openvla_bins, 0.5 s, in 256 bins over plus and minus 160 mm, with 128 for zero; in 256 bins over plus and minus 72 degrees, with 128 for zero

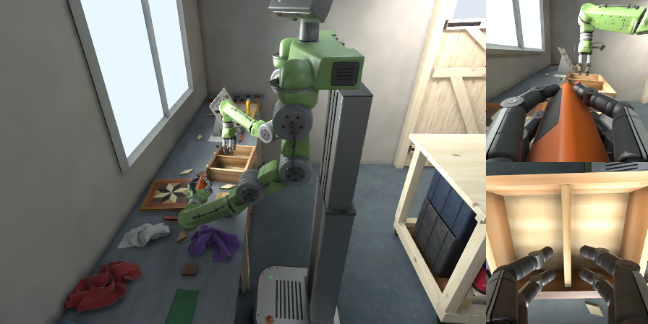R -75 -69 1649, 4 86 52, -22 51 -83, 36, tips 18 -26 146, 18 26 146, -18 26 146, -18 -25 146. L -191 95 1329, 7 -53 85, 100 0 -9, 15, tips 21 14 144, 18 -17 145, -18 -19 145, -18 18 145. Base. Camera 1729, -5 -86 -51

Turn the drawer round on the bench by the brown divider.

127 128 128 128 128 128 73 128 128 128 128 128 128 128 128 128 128 128 128 127 128 128 128 128 128 2 128 128 128 128 128 128 128 128 128 128 128 128 129 128 128
